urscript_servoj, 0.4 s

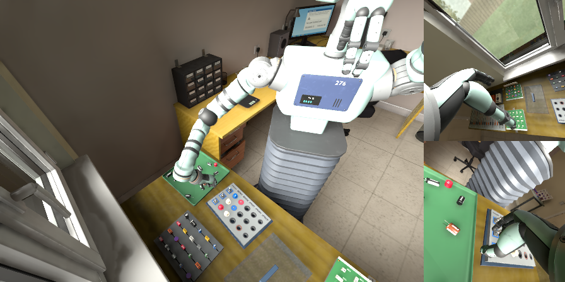R joints 10 46 -12 76 122 -122 -77, 313 -391 71, 1 0 -100, -50 87 0, 25, tips 13 13 105, 13 65 105, 5 37 62. L joints 144 27 -83 58 146 -118 103, 399 -80 740, 0 0 -100, -100 0 0, 81, tips 13 10 103, 18 -89 104, 3 -90 105. Torso joints 400. Base. Camera 777 -187 875, -67 -25 -70, -30 95 -5
servoj([0.1798, 0.8008, -0.2140, 1.3191, 2.1261, -2.1312, -1.3483]) # right
rq_move(176) # right
set_thumb([0.013, 0.013, 0.105]) # right
set_index([0.013, 0.065, 0.105]) # right
set_middle([0.005, 0.037, 0.062]) # right
servoj([2.5193, 0.4667, -1.4410, 1.0185, 2.5552, -2.0562, 1.7991]) # left
rq_move(0) # left
set_thumb([0.013, 0.010, 0.103]) # left
set_index([0.018, -0.089, 0.104]) # left
set_middle([0.003, -0.090, 0.105]) # left
set_torso([0.400])
set_base([0.000, 0.000, 0.0000])

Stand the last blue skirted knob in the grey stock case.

servoj([0.0307, 0.8894, -0.0970, 1.2362, 2.1611, -2.1674, -1.5579]) # right
rq_move(175) # right
servoj([2.5181, 0.4666, -1.4412, 1.0192, 2.5539, -2.0551, 1.7990]) # left
